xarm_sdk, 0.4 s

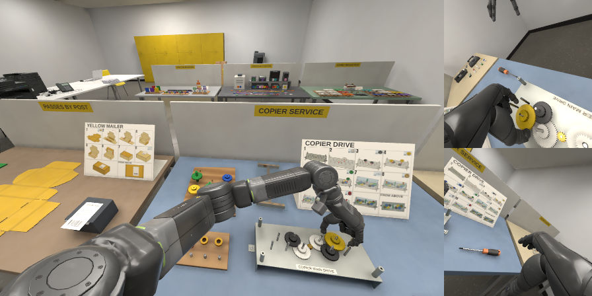R 406 -413 221, 42 2 -91, 91 4 42, 96, tips 15 -12 123, 21 106 124, 4 106 125, -13 107 122, -28 104 102. L 525 -43 97, 0 0 -100, -9 100 0, 39, tips 15 -10 124, 15 -83 125, 6 -44 74, -10 -40 65, -22 -39 59. Base. Head 38 30. Camera 83 53 608, 66 53 -52, 62 -79 -3
right.set_servo_cartesian([406.3, -413.1, 221.0, 155.1, -0.1, 92.8])
right.set_gripper_position(850)
right.move_thumb(15.0, -12.1, 123.1)
right.move_index(21.1, 105.7, 124.2)
right.move_middle(4.0, 106.3, 125.3)
right.move_ring(-12.5, 106.7, 121.6)
right.move_little(-28.2, 104.4, 102.2)
left.set_servo_cartesian([524.8, -42.7, 96.6, 179.9, -0.2, -175.1])
left.set_gripper_position(341)
left.move_thumb(15.0, -9.9, 124.5)
left.move_index(15.0, -83.1, 125.5)
left.move_middle(6.3, -43.8, 74.3)
left.move_ring(-10.0, -40.3, 65.5)
left.move_little(-21.5, -39.0, 59.5)
base.move(0.0, 0.0, 0.0)
head.move(38.0, 29.9)

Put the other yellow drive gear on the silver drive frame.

right.set_servo_cartesian([406.3, -413.4, 220.9, 155.1, 0.0, 92.8])
right.move_thumb(14.9, -12.0, 123.1)
right.move_ring(-12.6, 106.7, 121.6)
left.set_servo_cartesian([517.7, 4.4, 127.3, 179.8, -0.2, -174.6])
left.set_gripper_position(371)
left.move_thumb(15.0, -7.8, 124.5)
left.move_index(15.0, -86.1, 125.5)
left.move_middle(6.3, -43.8, 74.5)
left.move_ring(-10.0, -40.4, 65.7)
left.move_little(-20.9, -39.3, 58.8)
